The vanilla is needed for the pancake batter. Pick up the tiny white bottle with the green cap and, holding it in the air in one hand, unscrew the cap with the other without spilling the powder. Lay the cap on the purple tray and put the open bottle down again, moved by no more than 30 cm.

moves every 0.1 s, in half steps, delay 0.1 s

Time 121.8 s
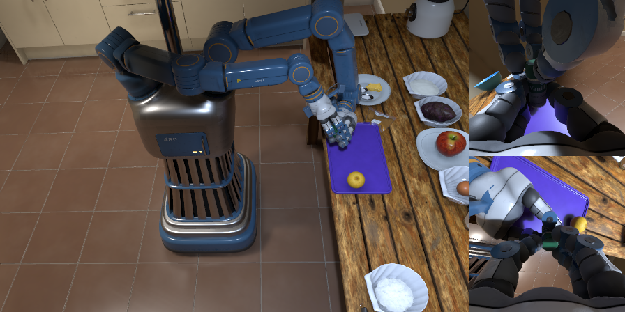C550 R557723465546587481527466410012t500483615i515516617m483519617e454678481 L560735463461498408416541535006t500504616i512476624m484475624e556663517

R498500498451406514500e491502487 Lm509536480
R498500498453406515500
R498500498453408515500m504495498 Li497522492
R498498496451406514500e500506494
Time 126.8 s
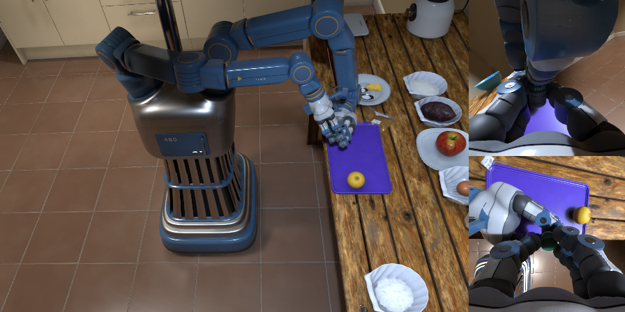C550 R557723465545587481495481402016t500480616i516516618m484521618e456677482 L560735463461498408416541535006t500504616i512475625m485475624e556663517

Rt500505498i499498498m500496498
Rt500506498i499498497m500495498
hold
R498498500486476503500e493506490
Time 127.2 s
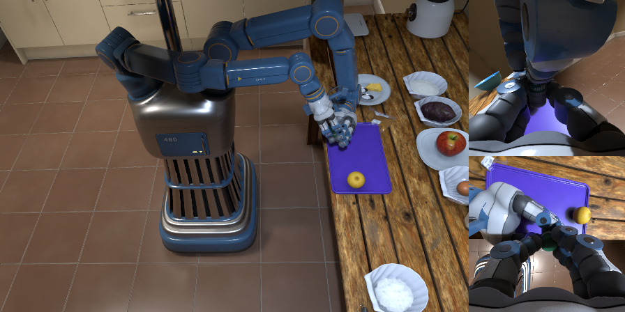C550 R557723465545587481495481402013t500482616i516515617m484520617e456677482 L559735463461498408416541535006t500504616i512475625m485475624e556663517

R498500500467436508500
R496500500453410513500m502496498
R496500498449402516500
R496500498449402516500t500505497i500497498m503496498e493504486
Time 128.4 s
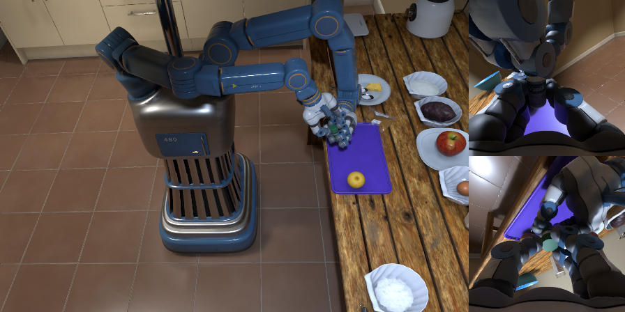C550 R556723464548587490563474573011t500483615i517514616m483519617e453678479 L560735463461498408416541535004t500503616i512476624m484476624e556663517

R502498498451402516500
R500496500463428511500 Lm510535482
R498494502482466505500
R494488502
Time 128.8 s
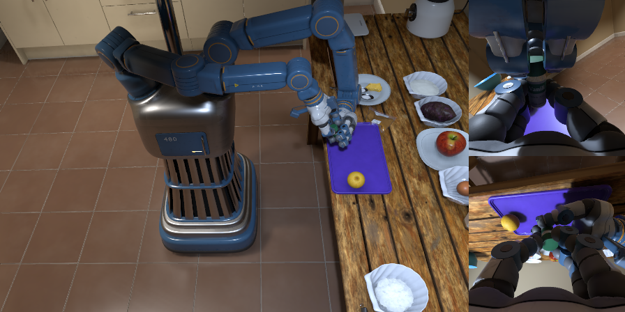C550 R556722463546588491520499598011t500483615i516515617m484520618e455679481 L560735463461498408416541535005t500503616i512476624m484475624e556663517

R490482503
R490484501m504493496
hold
Li499524490
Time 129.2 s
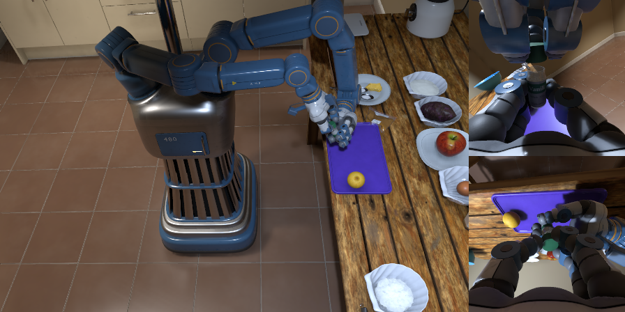C550 R554719464546588491518500598011t500483615i516515617m484520618e453677479 L559735463461498408416541535005t500503616i512476624m484474625e556663517

Rt500504498m504494497
Rt500503499i498499500m504495498
Li498525490
hold
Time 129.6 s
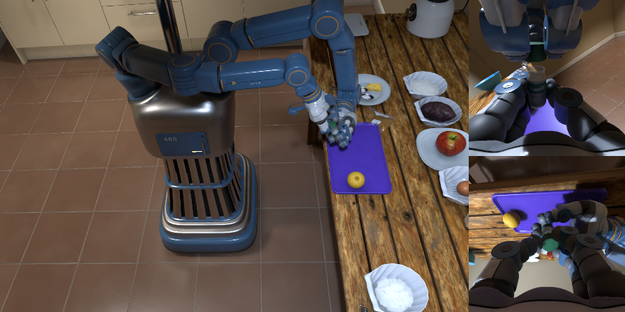C550 R554719464546588491518500598012t500483615i516515617m484520617e453676479 L560735463461498408416541535005t500503616i512476624m484474625e556663517

Rt500504498 Li498525491m509537481
Li498524491
Li498524491
Li498527489m508537480
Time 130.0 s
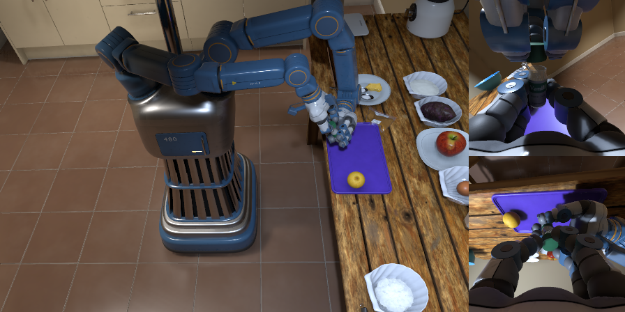C550 R554719464546588491518500598012t500483615i516515617m484520618e453676479 L560735463461498408416541535007t500504616i513473625m486474625e556663517

Li497529489
Li496529488
Li496529488m507537480
Li496529487
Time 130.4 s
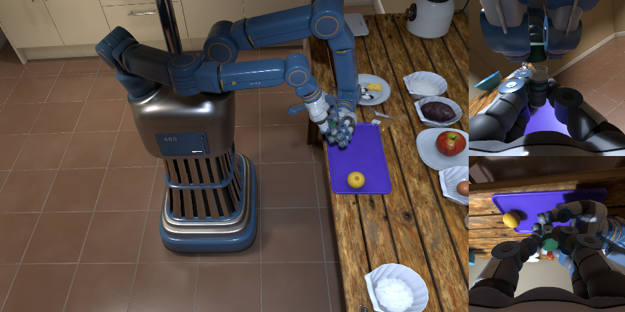C550 R554719464546588491518500598012t500483615i516515617m484520618e453677479 L560735463461498408416541535007t500504616i514474625m486475624e556663517

Li496529487m506537480
Li495529487
Li495529487
Li495529486
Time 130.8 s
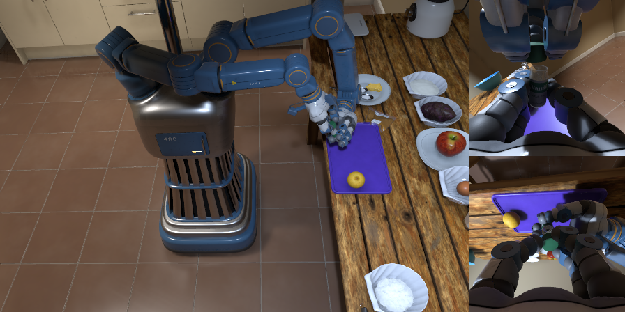C550 R554719464546588491518500598012t500483615i516515617m484520618e453676479 L560735463461498408416541535007t500504616i514474625m486475624e556663517

R498494500506512498500 L504498500m505537480
R494488502514530495500 L510498499
R494486502526554494500e489498493 L522498498500498504500i495524488
R496492502537576491500 L536496495503494508500i495524488
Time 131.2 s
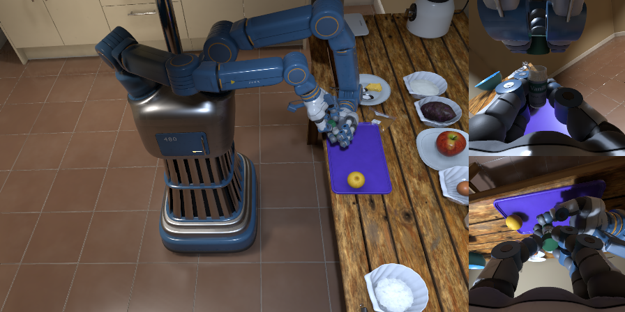C550 R554717464547588490540489591012t500483615i516515617m484520618e452676478 L562735463461497408415540534004t500504616i513478623m485475624e556664517

R500498502543586489500t500505497i497499499m504494497 L551490486505490512500
R500500500543590487500i497498499m504493497 L563484477507484516500
R502504502545590487500m504493496 L570476465509480519500
R504508502545590487500t500505497e502508502 L575466455510478523500
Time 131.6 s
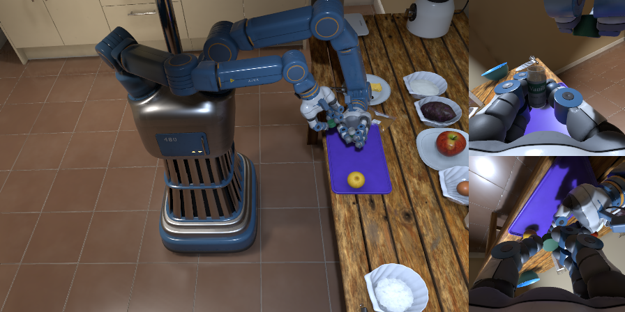C550 R554717464548587488583460539011t500484615i516515617m484520618e451675477 L575731458472498404408528527004t500503616i512477623m484475624e556663516

R506512502545590485500 L578458446512476525500
R508516501545590485500 L578452438512476525500i496524489
R510520499545588485500 L572448435510476521500
R512526501545588483500e509518507 L566452439509478519500
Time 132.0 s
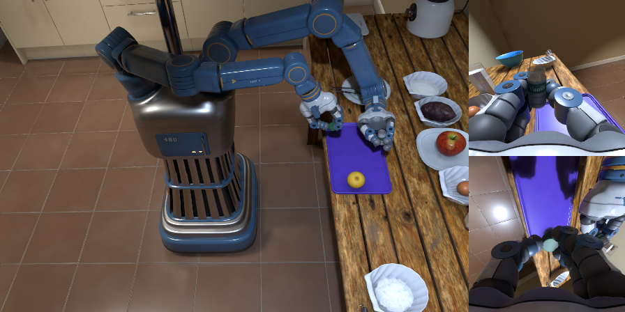C550 R555720464548586485583450475011t500484615i516515617m484519617e452676478 L590723447486502401402511514004t500503616i512477623m484475624e554660513

R512536501547590483500e509526507 L549462450507484516500
R516544501547588481500e513528511 L532472466505490510500
R518548499545588481500e515528517 L517484483502494506500i496524490
R518554501547588481500e520530521 L506494494
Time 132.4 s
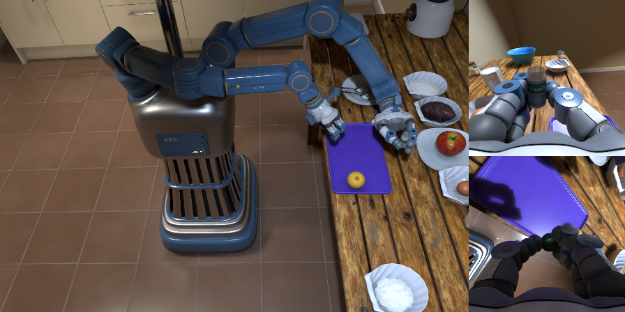C550 R559730464549585482530464412011t500484615i516515617m484520617e455682481 L599715437496506400400500504004t500503616i512477623m484475624e552656510

R518560499541576483500e518536525 Lm508537480
R516564499531558486500e522542526
R514562499517536491500 Li497525490
R510554497506514496500
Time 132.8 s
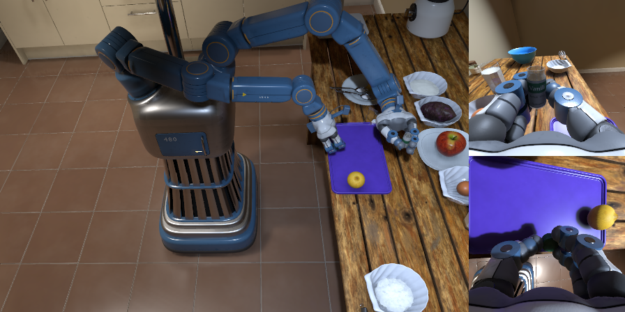C550 R562742464549585481487486402011t500484615i516515617m484519617e459689485 L600715437496506400400500504005t500503616i512476624m483476624e552656509

R506540498t500504498m505494497
R504522500500500500500t500503499i498499499m502495498 Lm509537480
R502510500t500501499i499499499m502498499
Rt500500499i500501500m501500500
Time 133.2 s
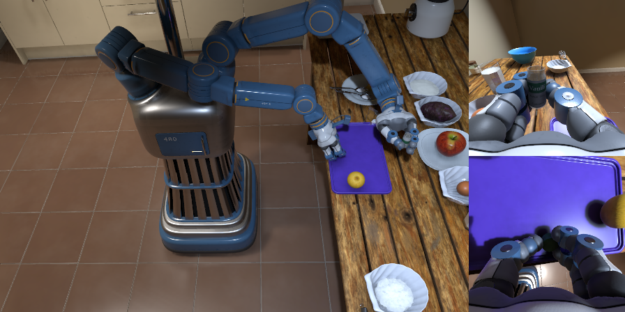C550 R563750463550585480484487402012t500483615i516515617m483519617e462694491 L600715437496506400400500504005t500503616i512475624m483476624e552656509

Rt500499500m500501500
Rt500499500i500502500m500502500
Rt500498500i499503500m500502500
Rt500497500i499504500m501504500 Li498526489
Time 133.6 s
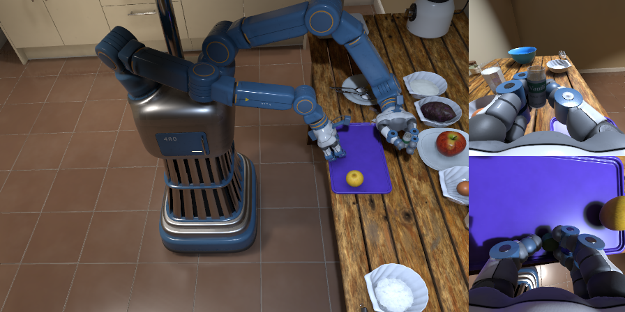C550 R563750463549585480484487402015t500481615i516517617m483521617e462694491 L600715437496506400400500504005t500503616i512475624m484475624e552656509

Rt500493500i499508500m501507500
Rm501507500
Rt500495501 Lm510537480
Rm501501501
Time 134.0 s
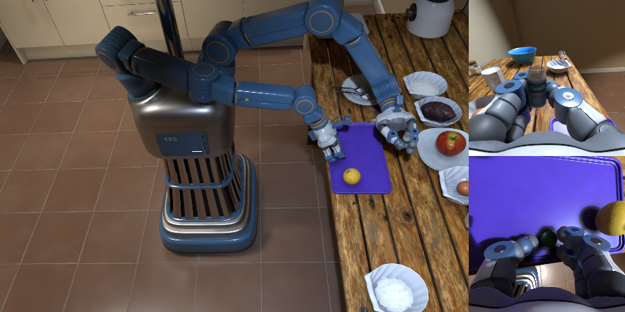C550 R563750463549585480484487402027t500475615i516523617m484527617e462694491 L600715437496506400400500504005t500503616i512476624m484475624e552656509

Rm500498501
Rm500497500 Lm509537479
hold
Rm500498500
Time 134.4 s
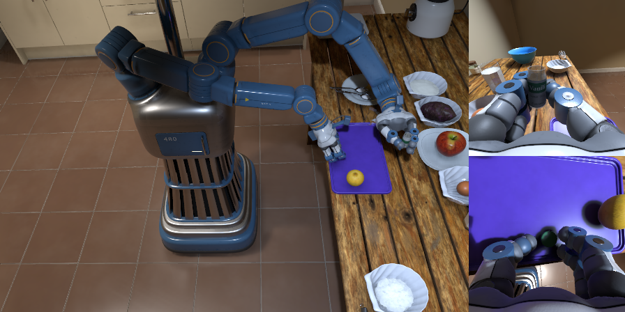C550 R563750463549585480484487402028t500474616i516524617m485526618e462694491 L599715437496506400400500504005t500503616i512476624m484476624e552656509

hold
Rm500499500
hold
hold
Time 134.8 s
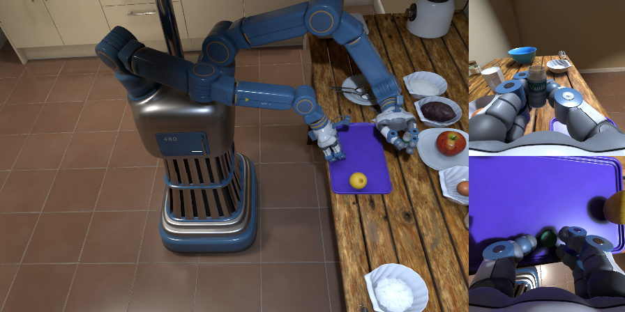C550 R563750463549585480484487402028t500474616i516524617m485525618e462694491 L599715437496506400400500504004t500503616i512476624m484476624e552656509

hold
Lm510536480
hold
hold
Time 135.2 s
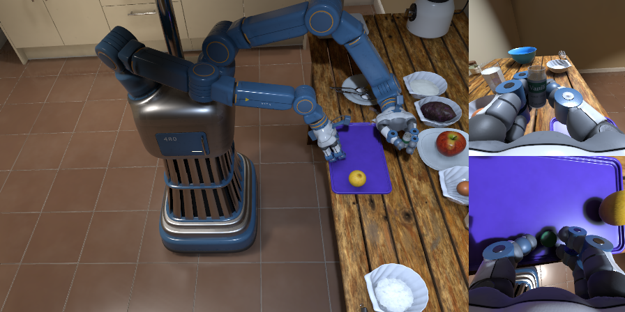C550 R563750463549585480484487402028t500474616i516524617m485525618e462694491 L599715437496506400400500504004t500503616i512476624m484476624e552656509

Lm510536481
Rm500499499 Li497525490
Lm510536481
Rm500499500
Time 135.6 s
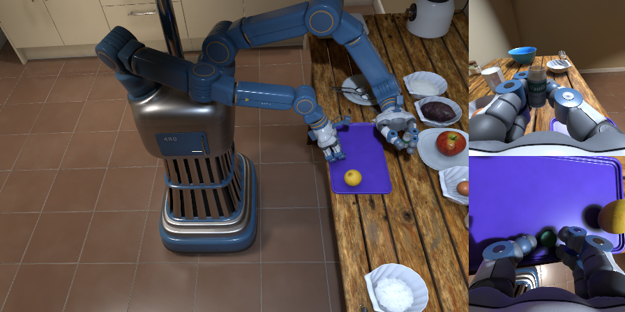C550 R563750463549585480484487402027t500474616i516524617m485524617e462694491 L600715437496506400400500504005t500503616i512475624m484475625e552656509

hold
Rm500500501
hold
Lm509537480
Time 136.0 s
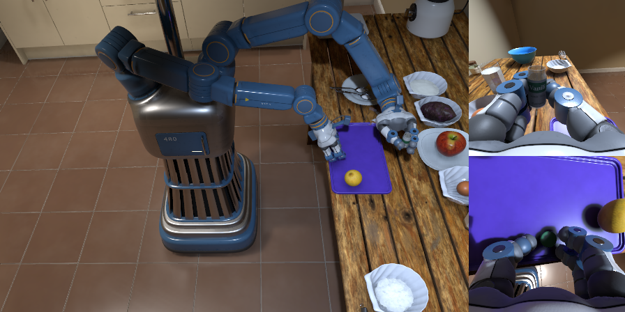C550 R563750463549585480484487402027t500474616i516524617m485524618e462694491 L599715437496506400400500504006t500503616i512475624m484475625e552656509

Rm500501500
hold
Lm509537480
hold
hold
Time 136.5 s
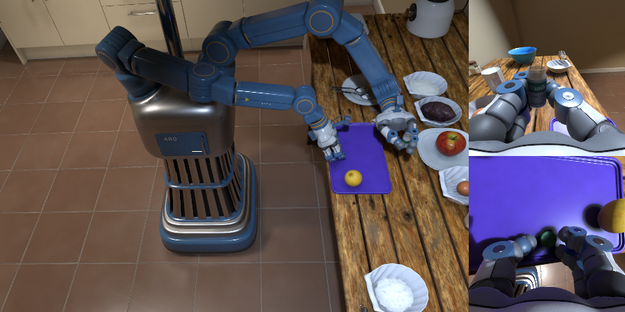C550 R563750463549585480484487402027t500474616i516524617m485524617e462694491 L600715437496506400400500504005t500503616i512475624m484475624e552656509

Li496526489
hold
R492488503500504500500
R480472505500506500500
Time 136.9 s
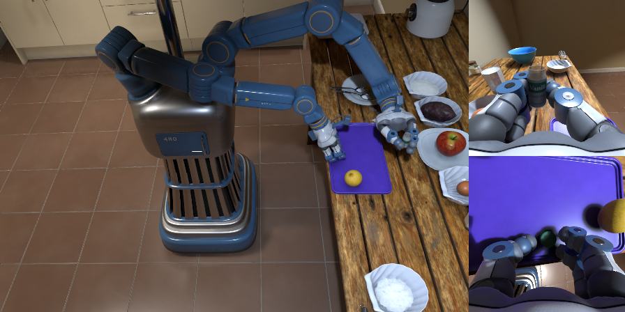C550 R563750464549585480483487402028t500474616i516524617m485524617e461693489 L600715437496506400400500504005t500503616i512476624m484475624e552656509

R458456503500510500500 L498500498500498500500m509537479
R436450501500514500500 L498500496500496500500
R417450496500516500500e428452419 L493498488500492500500
R403454491502516502500e420454426 L484496475500482498500
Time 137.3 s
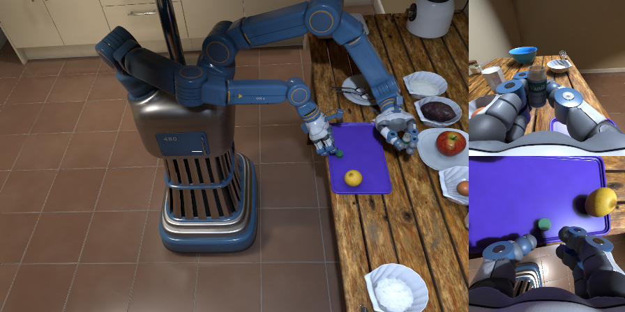C550 R555742464548584477476487404028t500474616i515524617m485525618e452686477 L599716436498506400400500502005t500503616i512476624m484476624e552655509

R395460488502514502500e413458432 L475498460502470498500
R391464484500512500500e409458440 L470500450502464498500m509536480
R391468484500512500500e406464449 L466506446502460500500
R391470484502512502500e405466457 L466512444502458500500
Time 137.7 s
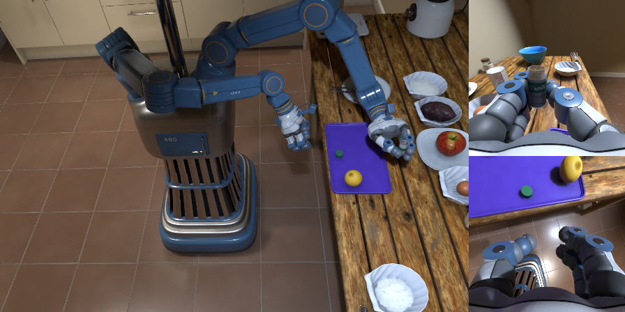C550 R530732461545584471465487407028t500474616i515524617m485525618e428674459 L594715427521506402402501479005t500503616i512476624m484476624e546648505

R391472484502510502500e405468465 L464522442500458498500
R391472484500510502500e406470473 L466532442500456498500
R391472484500510502500e400470479 L466542442502456498500
R391470484500508500500e395470486 L466550440502454498500
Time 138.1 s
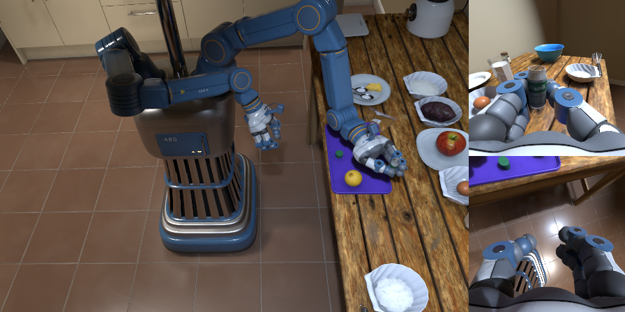C550 R506726458542585468458487410028t500474616i515524617m485525618e407668453 L586721414551507414414502449005t500503616i512476624m484476624e543651493

R393470486500508500500e397472493 L466560440502454498500
R403474487500506502500e406474501 L465574438502454498500i496526488m509535481
R421478490500504502500e422480506 L468582446500458498500
R456486495 L477576464500470500500
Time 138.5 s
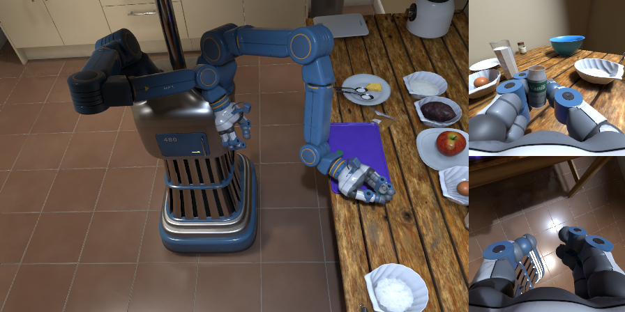C550 R486721455541584466454487412028t500474616i515524617m485525618e390663452 L579733402573507432432504427004t500503616i512476624m484476624e539663478

R484494499502502500500 L489564481500482500500i496525489
L498548494
L500536498
L500522500m510535481
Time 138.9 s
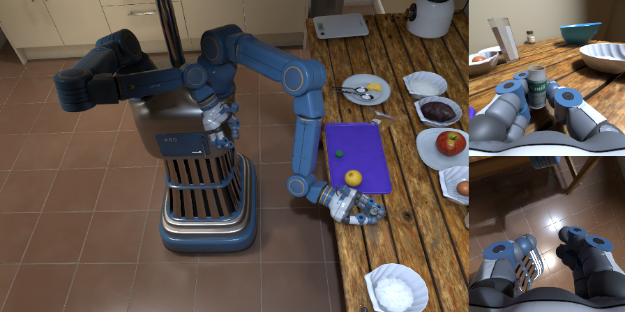C550 R480719454540585466452488413028t500474616i515524617m485525618e384662453 L576748397583507444444505417004t500503616i512477624m484476624e534679469

L500512502
hold
hold
hold
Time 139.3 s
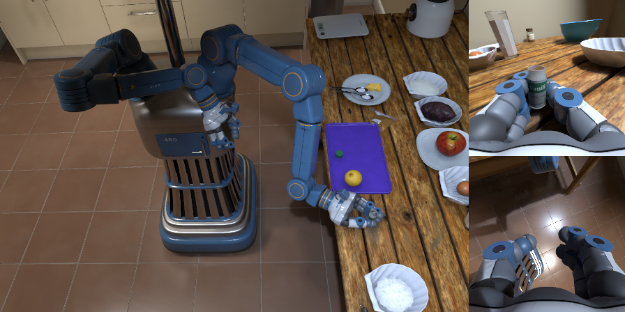C550 R480719454540585466452488413028t500474616i515524617m485525618e384662453 L576751397583507444444504417004t500503616i512477624m484476624e534682468

hold
L500502500
L500506500
L500506500m509535482
L500508500
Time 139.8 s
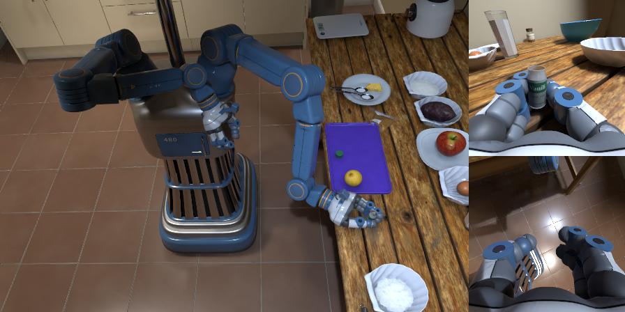C550 R480719454540585466452488413028t500474616i515524617m485525618e384662453 L576751396583507444444505417004t500503616i512477624m485476624e534682468

L500510502
L500500500
hold
hold
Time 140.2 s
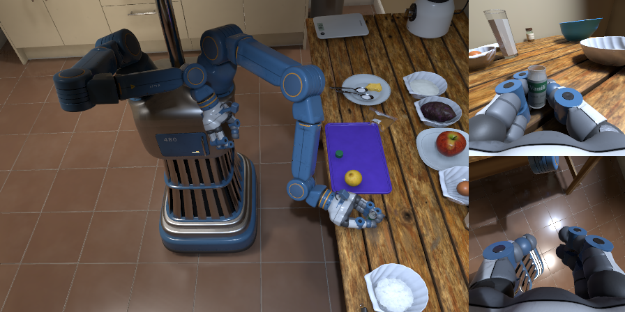C550 R480719454540585466452488413028t500474616i515524617m485525618e384662453 L576752396583508444444505417005t500503616i513477624m485474625e534682468

hold
Li495525490m507537481
hold
Li495525490
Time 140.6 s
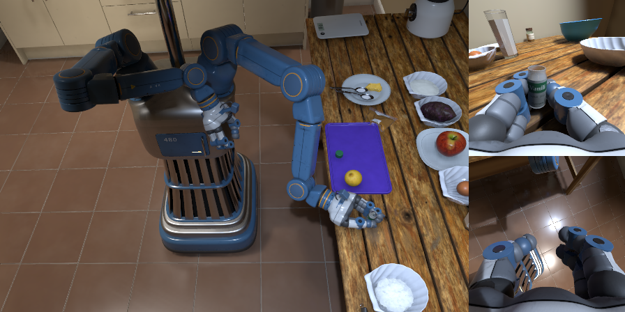C550 R480719454540585466452488413028t500474616i515524617m485525618e384662453 L576752396583507444444505417005t500503616i513476624m485474625e534682468

Li495525490m507537480
Li494524491
Lm507537480
hold
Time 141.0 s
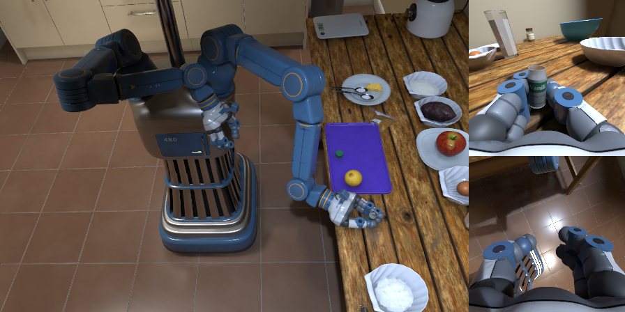C550 R480719454540585466452488413028t500474616i515524617m485525618e384662453 L576751396583507444444505417006t500503616i513475625m485475624e534682468

Li495526490
Lm506536480
hold
hold
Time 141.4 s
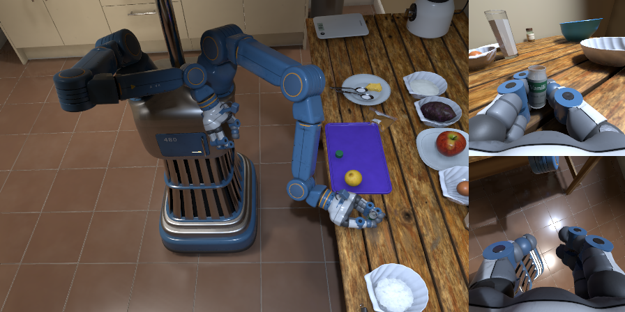C550 R480719454540585466452488413028t500474616i515524617m485525618e384662453 L576751396583507444444505417006t500503616i512474625m485476624e534682468

Li494525489
hold
Lm506536481
Li495525488
